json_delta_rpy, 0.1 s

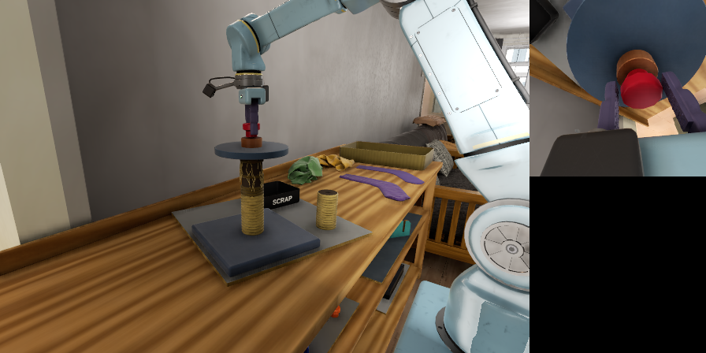R 577 -46 293, -1 0 -100, -77 64 1, 47. Camera 127 489 361, 58 -77 -26, -80 -60 0

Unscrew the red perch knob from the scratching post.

{"arm": {"position": {"x": -3.5, "y": -2.1, "z": 0.1}, "rotation": {"roll": 0.0, "pitch": 0.0, "yaw": -11.7}}}
